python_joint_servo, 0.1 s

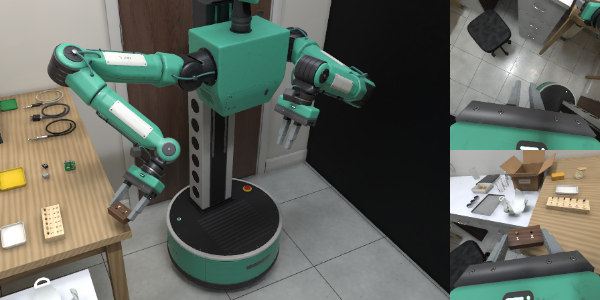R joints 6 109 -35 131 -147 88 129, 383 -643 65, 22 -82 -52, -97 -26 1, 70. L joints 87 -8 -60 76 -101 97 -2, 556 -219 235, 5 -36 -93, -99 -14 0, 18. Torso joints 555. Camera 1271 -954 906, -66 49 -57, 58 82 3
right.servo_j([0.106, 1.895, -0.616, 2.291, -2.570, 1.538, 2.246])
right.gripper.move(0.070)
left.servo_j([1.525, -0.138, -1.043, 1.318, -1.756, 1.693, -0.037])
left.gripper.move(0.018)
torso.move(0.555)

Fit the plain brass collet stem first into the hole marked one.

right.servo_j([0.126, 1.907, -0.681, 2.264, -2.501, 1.587, 2.341])
right.gripper.move(0.060)
